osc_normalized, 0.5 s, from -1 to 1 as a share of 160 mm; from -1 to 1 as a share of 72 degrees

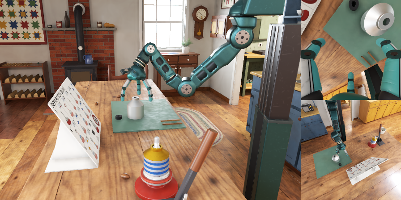R 556 65 167, -1 1 -100, -81 -59 0, 141, tips 0 -79 153, 68 39 152, -68 39 152. Base. Camera 300 1207 525, 16 -94 -31, -99 -17 0

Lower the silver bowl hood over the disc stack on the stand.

[0.207, -0.601, -0.123, -0.001, -0.007, -0.161, -0.93, 0.000, 0.000, 0.000, 0.000, 0.000, 0.000, 0.000, 0.000, 0.000, 0.000, 0.000, 0.000]
